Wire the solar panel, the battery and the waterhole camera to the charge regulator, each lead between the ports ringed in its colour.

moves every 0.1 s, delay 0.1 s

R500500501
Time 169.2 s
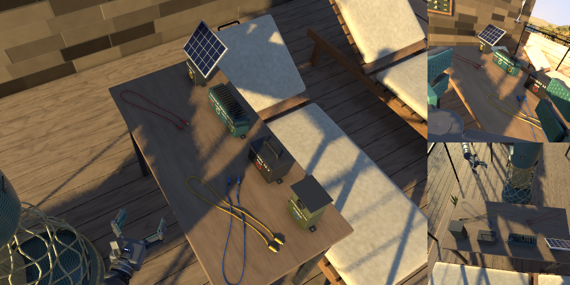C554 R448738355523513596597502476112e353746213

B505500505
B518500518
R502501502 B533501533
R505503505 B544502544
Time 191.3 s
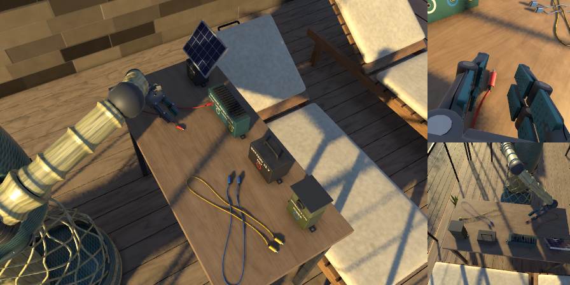C554 R453804509571552453445500417029e430704440

R509516495494499490500
R506516496495500493500
R504514498497500495500
R502510499
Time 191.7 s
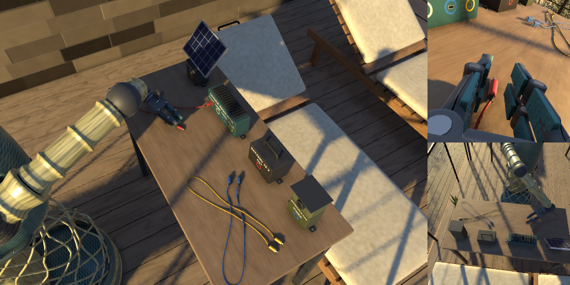C554 R458810507578537449445500416028e426711446

R500505499
hold
hold
R500499500500500500472
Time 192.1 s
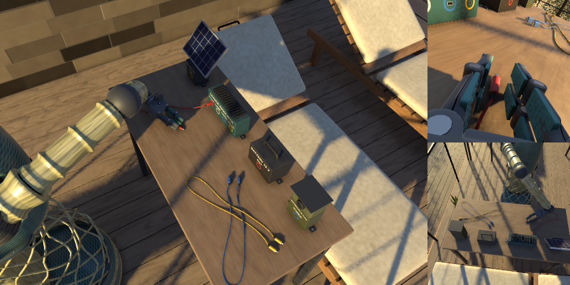C554 R458813507579535449445500416028e425713447

hold
hold
hold
hold
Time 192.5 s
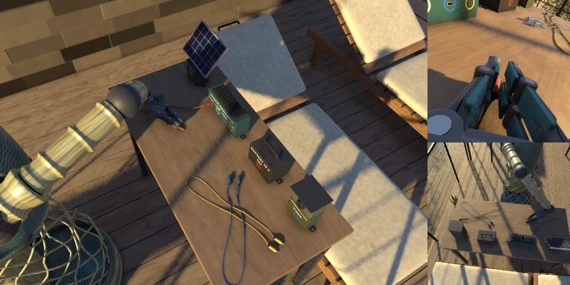C554 R458813507579535449445500416011e426713447

hold
R503490497501498502500
R507480492503497504500
R513472484505495507500
R519470478505493510500
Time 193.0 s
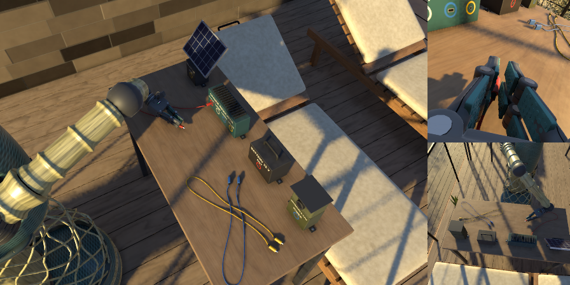C554 R460807504579539453448500414011e428708443

R524470473506491513500
R527473468506490514500e530458438
R528477467506488513500
R528481466505488513500
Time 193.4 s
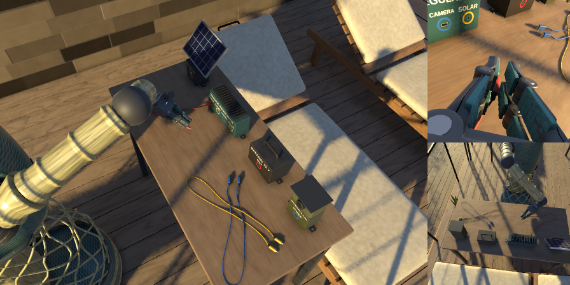C554 R471795492576557468462500408011e440690420

R529484465504487514500
R531487465503486514500
R532490463503486512500
R533492461502485510500
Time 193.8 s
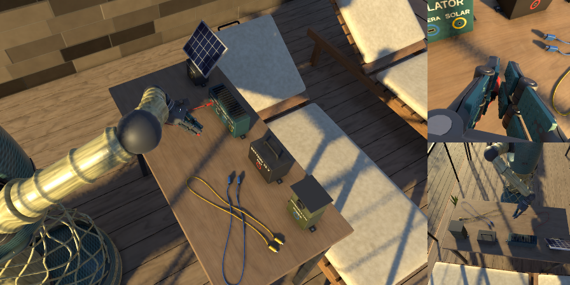C554 R483789477568573487481500402011e451680389

R534495459501484507500
R534498458500484505500
R533504458500484502500
R532507458500484498500
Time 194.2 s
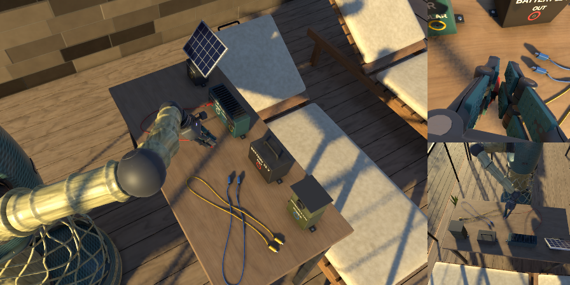C554 R498787458561579503505500400011e456679358

R531510459501484495500
R531513460502484492500
R532517464503485490500
R532519470504486489500
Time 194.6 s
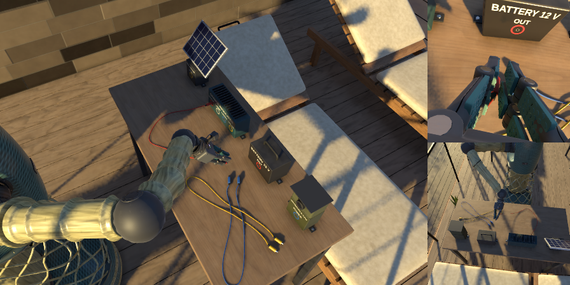C554 R512792441565573520529500404011e457684332

R529519480505488488500
R525518488506490488500
R520515497505493489500
R514512502504496492500
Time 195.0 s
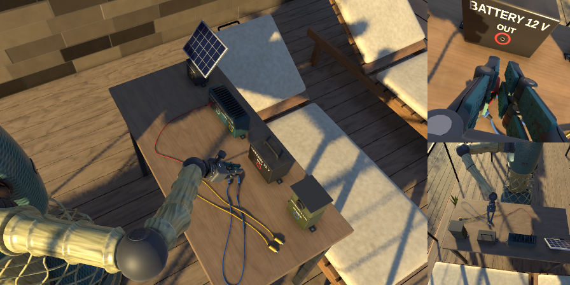C554 R524800432571560536545500411011e458698315

R507507503503498495500
hold
hold
hold
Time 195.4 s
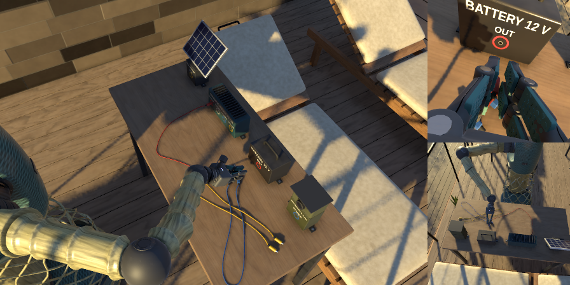C554 R526803433574554540548500412011e459705312

hold
hold
R500499502
hold
R499499502
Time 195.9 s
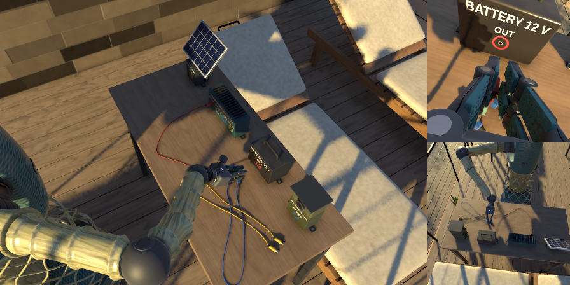C554 R527803433574554540548500412011e459705313

hold
hold
hold
R507501505503499495500
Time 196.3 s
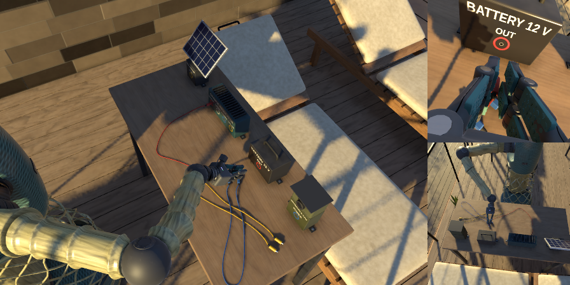C554 R526803434574554540548500412011e459705313

R514502509505499491500
R518504511507499489500
R520503512507500489500
R517502511505500491500
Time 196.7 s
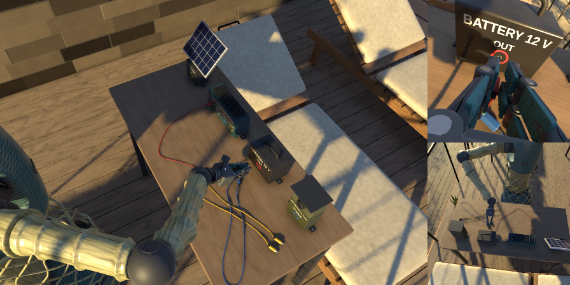C554 R533804437579542544549500413011e461713314

R514501509503500494500
R510500507
R507500505
R507499504
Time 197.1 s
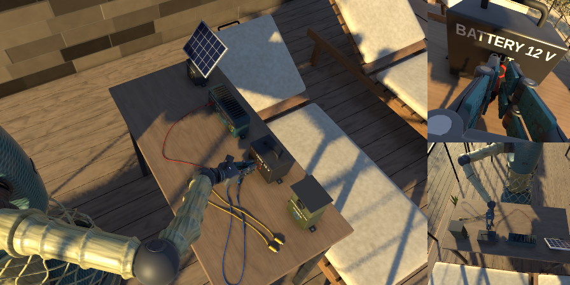C554 R539804441582535546549500413011e463720317

R507499504
R506499505
R507499505
R509500506
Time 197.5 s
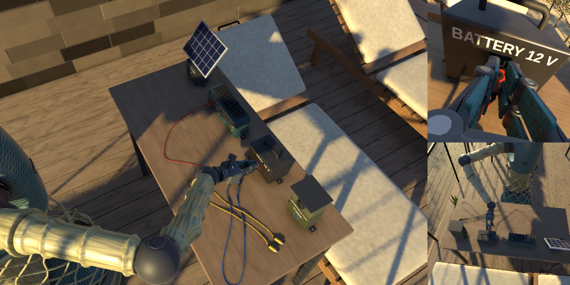C554 R541804442582535545548500413011e464720319

R510500506
R510500506
R510500505
hold
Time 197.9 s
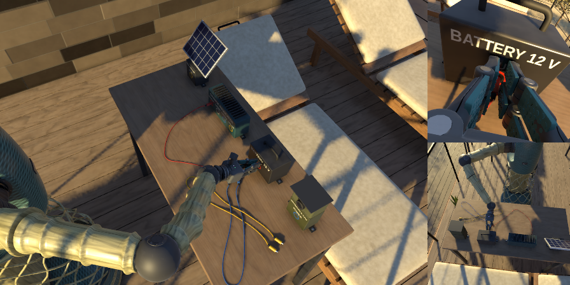C554 R542804443581536545549500413011e464719320

hold
hold
hold
R505500503
R502500501
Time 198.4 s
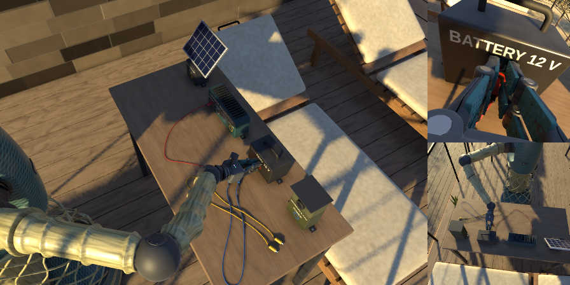C554 R542804443581536545549500413011e464719320

R500500500
R499499500
R499499500
hold
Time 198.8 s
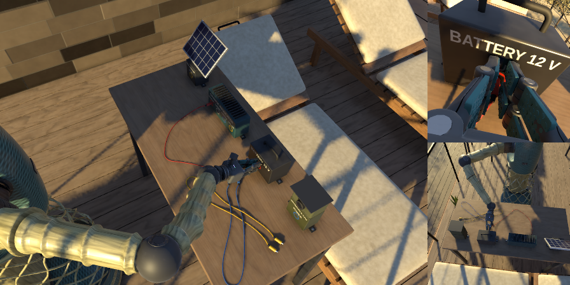C554 R542804443582535546549500413011e464720320

hold
hold
R499499500500500500514
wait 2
R499500500
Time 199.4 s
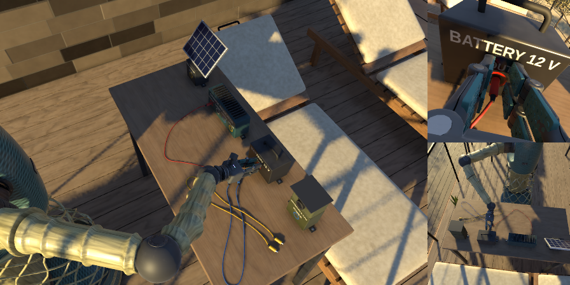C554 R542804443582535546549500413025e464720320

hold
hold
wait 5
R493492496499498502500
R486485492497496504500
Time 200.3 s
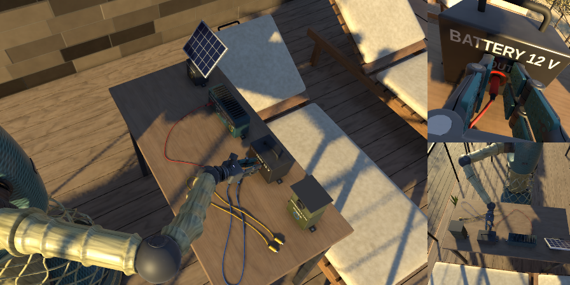C554 R542804443582535546549500413025e464720319

R483478488496494507500
R482478488494491510527
R484480488492489511500
R487483489491488511500
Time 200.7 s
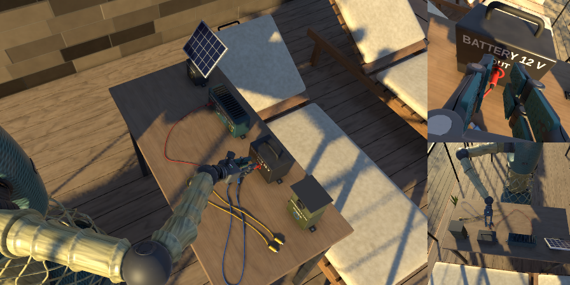C554 R535796437572547551558500419030e460709311

R489485491491487511500
R491487492490487511500
R492489491490487510500
R492489490490486508500
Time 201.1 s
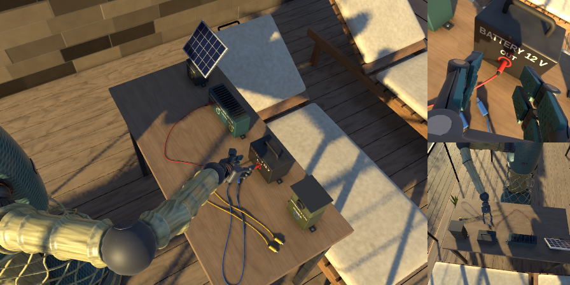C554 R530790433553564556573500431052e453685315

R492491489491485507500
R490493487492484505500
R489497485494483503500e488477521
R487501484497482502500e495494498
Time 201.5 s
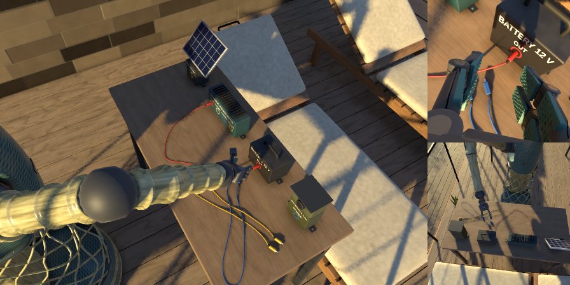C554 R526787428534574558586500450052e444662334

R486506483500482500500e502509477
R487509483504483499500e506520462
R487512485507483499500e510531455
R488516489509484498500
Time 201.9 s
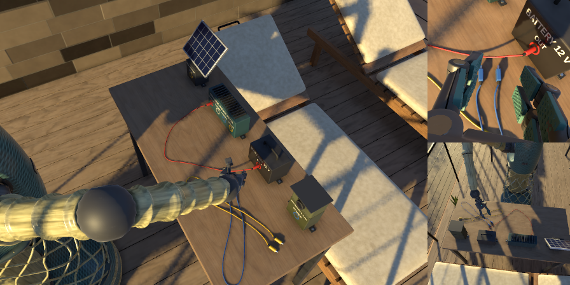C554 R520789420518573566597500474052e444664325

R491520495510486499500
R494522500510489499500
R497521505509492499500
R498517506508495500500
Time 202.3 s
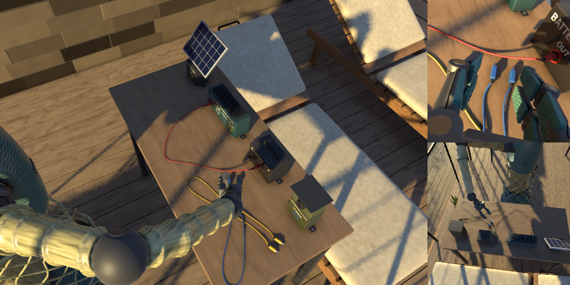C554 R516798419505562578600500493052e450682309

R499509504505498500500
hold
hold
hold
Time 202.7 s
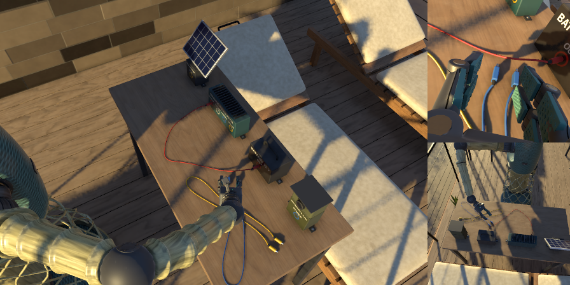C554 R516802420503558582600500497052e452692305

R499504506505499500474
R500508511510499500500
R501513513512500500500
R501515515513500499500
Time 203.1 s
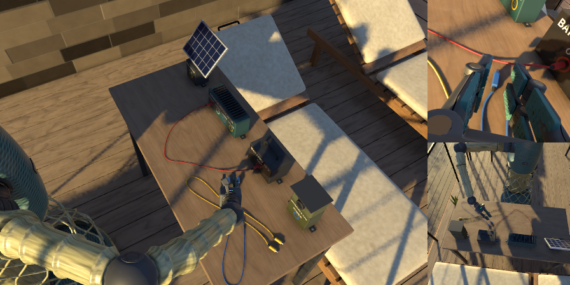C554 R516804423502550587600500498026e453699302

R501516512512500499500
R501515508510500500500
R500513505506500500500
R500510502503501500500
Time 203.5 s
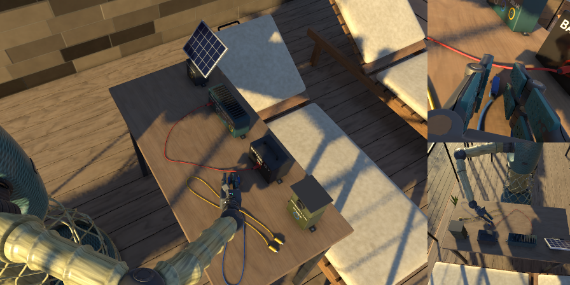C554 R517811428501536593600500498026e456717298

R499504501
R499501500501500500500
R499500501
hold
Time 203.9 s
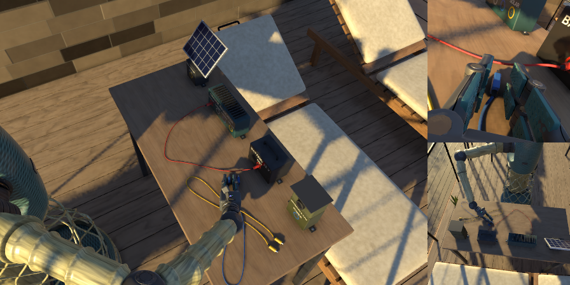C554 R517813428502534594600500498026e456721298

hold
R499500501500500500474
hold
hold
hold
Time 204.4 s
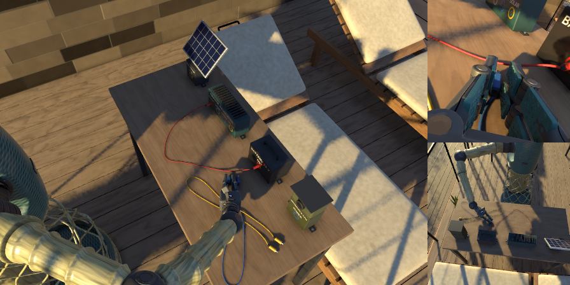C554 R517813428502534594600500498009e456722298

hold
hold
R498490504497501499500
R496480508494502498500
R493473513492504496500
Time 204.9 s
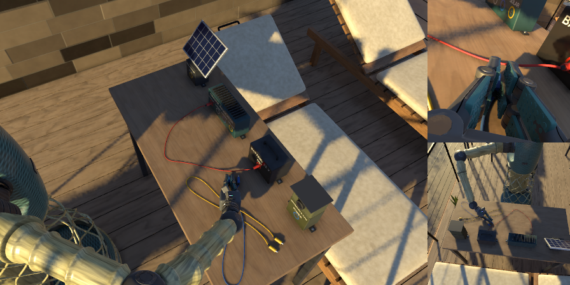C554 R516812429503535594600500497009e456720298

R490471518490506495500
R488472522488508493500
R487476525487508491500
R486480526486508490500
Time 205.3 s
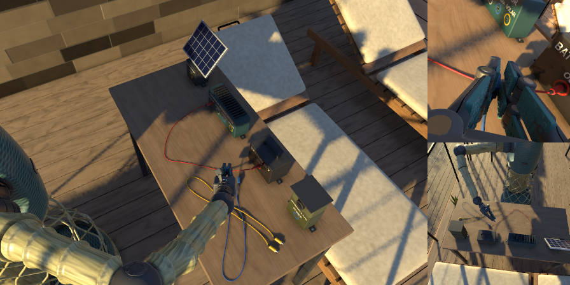C554 R513800436514547587599491489009e454706300

R486483526486508491500
R485486526486507491500
R485488526485507491500
R485489527485507491500
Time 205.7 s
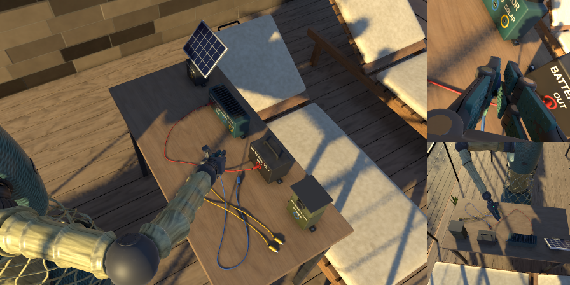C554 R507793447531561573595474481009e454690312

R484490529486506490500
R483492531486506489500e490460568
R483495531486506489500e486462574
R482497531486505489500
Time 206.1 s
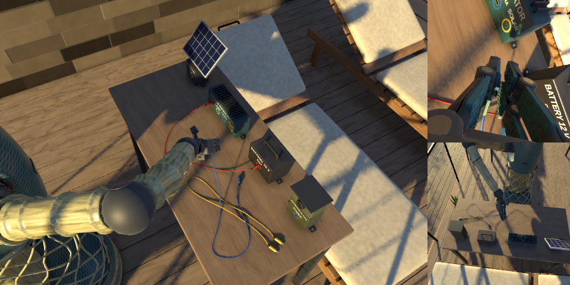C554 R501789459547569555588457480009e452672337

R481499532487504488500
R482501531488504487500
R483503530489504486500
R483506529490503485500
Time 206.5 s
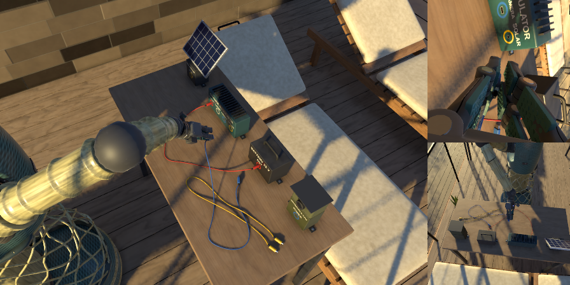C554 R493788472562568538577438484009e445662368

R483508529491503484500
R485509527491503484500
R487510526491503484500
R490512524491503484500
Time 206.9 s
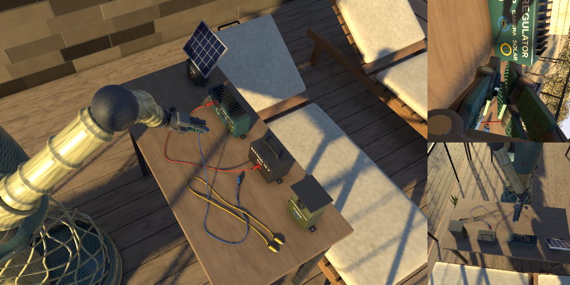C554 R487791484578557526560420492009e437663397

R494513523491503485500
R498515522492504485500
R501516520493504484500
R504516518494503484500
